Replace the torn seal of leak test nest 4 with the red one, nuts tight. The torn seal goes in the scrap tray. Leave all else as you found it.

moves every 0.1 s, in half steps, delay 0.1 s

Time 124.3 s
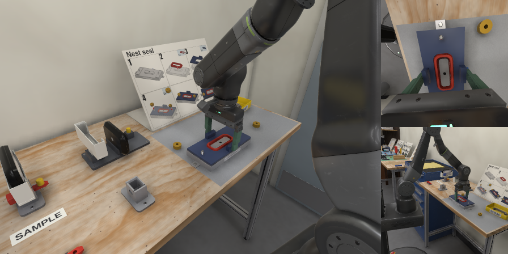C532 R527604392500600500431500572099e544477334

hold
R500502498500500500511
hold
hold
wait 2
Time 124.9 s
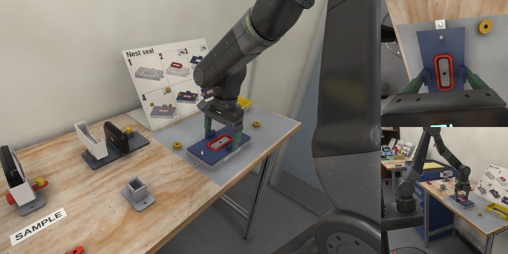C532 R527605392500600500431500572110e544477334

hold
R502488498
R502472498
R480462498500510500500
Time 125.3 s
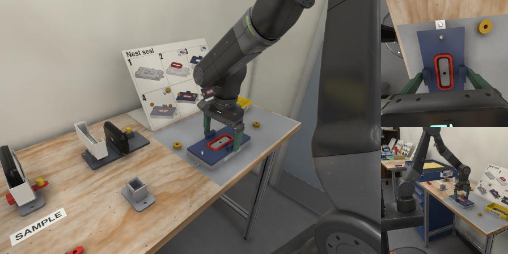C532 R527603392500600500431500572110e544476333

R439462499500530500500
R409474500500546500500
R394488501500552500500
R392502501500554500500
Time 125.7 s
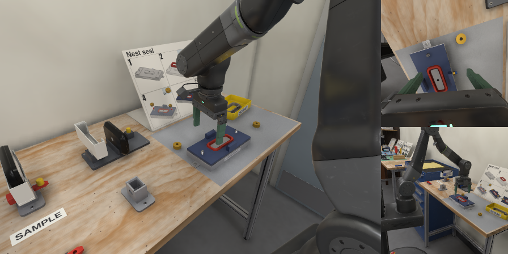C532 R512597393500600500451500587110e542476330

R394512499500556500500
R419526499502556502500
R455540500502552502500
R486536499500538502500
